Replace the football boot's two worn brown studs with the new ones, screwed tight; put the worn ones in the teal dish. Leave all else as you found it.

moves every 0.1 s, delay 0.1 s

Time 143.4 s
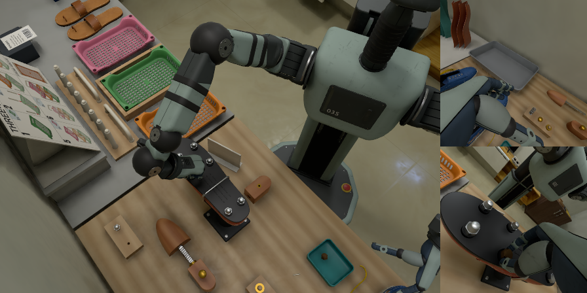C562 R482727350501600499583500556004t512528605i514552605m506538553r492536547e503644384 L578684278422562510486467594080t513510603i518411604m503411605r489410602e674650323

R501499503501484501500
R500500502500494501500
R500500502500499500500
hold
Rt501513496i501489497
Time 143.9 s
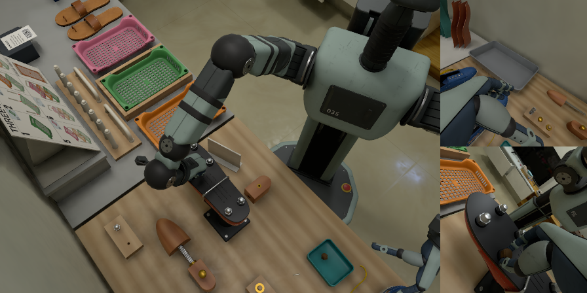C562 R482727351500600500569500572005t512527605i514552605m506538553r492536547e507643381 L578684278422562510487467594080t513510603i518411604m503411605r489410602e674650323

R500500502500500500500t500506499i500495499
R501500502500499500500t500499500i501500500
R501500502500500500500i500501500
R500500501500502500500
R500500501500508500500t500500499i500501500
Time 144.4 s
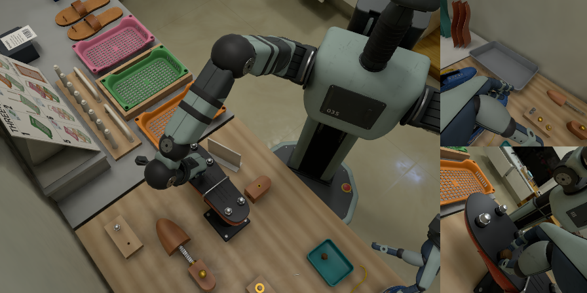C562 R482727351500600500570500572008t512525605i514553605m506538553r492536547e507643381 L578684278422562510487467594080t513510603i518411604m503411605r489410602e674650323

R500500501500516500500t500499500i500503500
R500500502499532500500t501493500i500507500m500499502r500499502
R499500502499547500500t501492500m500499505r500499504
R499499503500556500500t501494499i499504500r500499504
R499499502500558500500t500499500i499500500m500500505r500499505e467509560
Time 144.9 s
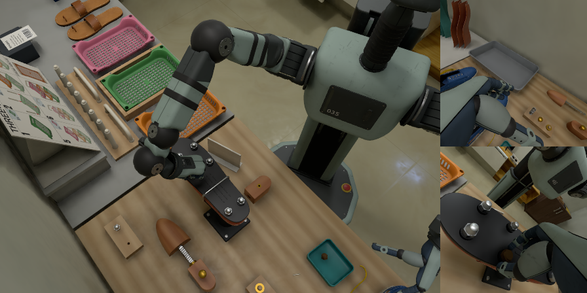C562 R482727351500600500599500517017t512518605i513560605m506537557r492535550e492645399 L578684278422562511487467594080t513510603i518411604m503411605r489410602e674650323

R500499502499558500500t500501500m500500505r500499505
R500499501499558500500
R500499501500558500500
R500499501500557500500
R501499501499547500500
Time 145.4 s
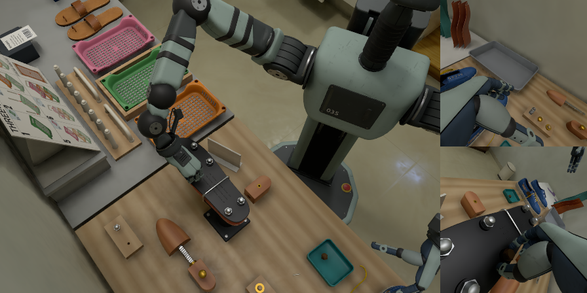C562 R481727351500600501565500424016t513519605i513559605m506537562r492534555e484651430 L578684279422562510487467594080t513510603i518411604m503411605r489410602e674650323

R501500500499533500500e492522529
R501500500500525500500e484539522
R500500501500523500500e484541517
R499499502500524501500e490530511
R500499502500534501500e493522506
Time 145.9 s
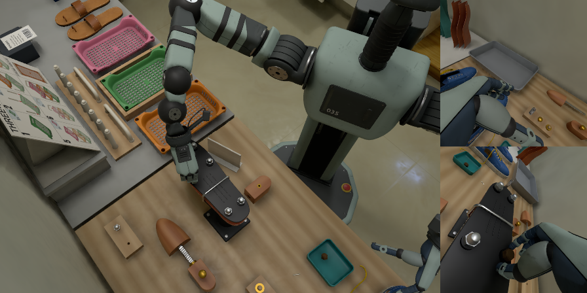C562 R481727350500600500519500402016t513519605i513559605m506537562r492534555e478667442 L578684278422562510487467594080t513510603i518411604m503411605r489410602e674650323

R502499502500547500500t500502500i500499500e496509494
R501499501500553501500t500505500i500495500e498491479
R501498500500551501500t500506500e503471465
R501498499499544501500t500505500i500495500
R501498499498533501500t500505500i500499500
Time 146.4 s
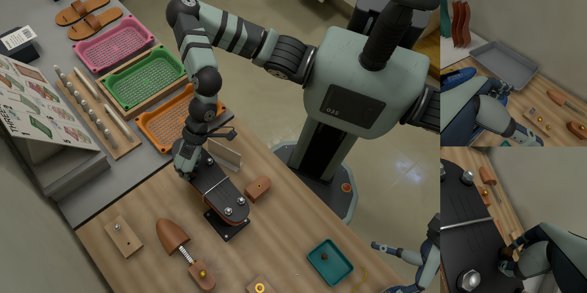C562 R481727351500600501439501421009t513524605i513555606m506537562r492534555e479660431 L578684278422562510486467594080t513510603i518411604m503411605r489410602e674650323

R501499500499521500500t500505500i500501500
R501499501t500502499i500497499
Rt501506498i501491498m500500499r500500499
Rt502511496i502487496m500500497r500500497
Rt502509497i502490497
